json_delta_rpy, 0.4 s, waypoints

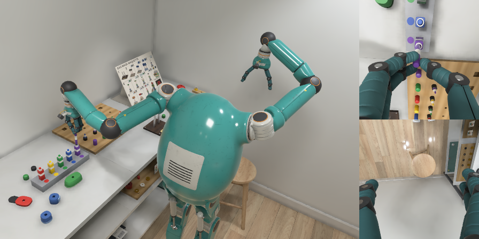R 361 -89 1233, 0 0 -100, 0 100 0, 126, tips 0 -75 146, 12 74 147, -12 74 147. L -280 594 973, -1 -3 -100, -2 100 -3, 1, tips 0 9 146, 12 -9 146, -12 -10 147. Base. Camera -1104 -435 1896, 74 39 -55, 52 -85 9

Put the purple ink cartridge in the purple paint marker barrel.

{"right": {"position": {"x": -0.1, "y": 0.0, "z": 0.1}}, "left": {"position": {"x": 0.6, "y": 1.7, "z": -25.5}, "rotation": {"roll": 0.2, "pitch": -0.9, "yaw": 0.0}, "grip": 0.00, "thumb": {"thumb_x": 0.0, "thumb_y": -1.9, "thumb_z": -0.6}, "index": {"index_x": 0.0, "index_y": 0.9, "index_z": -0.4}, "middle": {"middle_x": 0.0, "middle_y": 2.1, "middle_z": -0.6}}, "base": {"forward": -0.1, "left": 0.0, "turn_left": 0.0}}
